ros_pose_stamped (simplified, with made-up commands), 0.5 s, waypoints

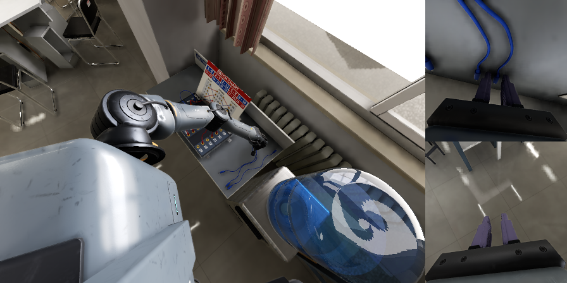R -278 33 820, -51 5 -86, -2 100 7, 24. L 599 324 818, 45 32 -83, -58 81 0, 24. Base. Head 74 69. Camera 175 54 1745, 10 35 -93, 96 -27 0
right_pose: {position: {x: -0.2781, y: 0.0333, z: 0.8203}, orientation: {x: 0.016, y: -0.963, z: -0.031, w: 0.266}}
right_gripper: {position: 0.0238}
left_pose: {position: {x: 0.5993, y: 0.3243, z: 0.8177}, orientation: {x: -0.294, y: 0.911, z: 0.089, w: 0.275}}
left_gripper: {position: 0.0236}
base: {forward: 0.0000, left: 0.0000, turn_left: 0.000}
head: {pan: 1.293, tilt: 1.199}

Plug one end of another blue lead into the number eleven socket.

right_pose: {position: {x: -0.2779, y: 0.0331, z: 0.8201}, orientation: {x: 0.016, y: -0.963, z: -0.031, w: 0.266}}
left_pose: {position: {x: 0.5994, y: 0.3243, z: 0.8170}, orientation: {x: -0.293, y: 0.911, z: 0.090, w: 0.275}}
left_gripper: {position: 0.0000}
base: {forward: 0.0001, left: 0.0003, turn_left: 0.000}
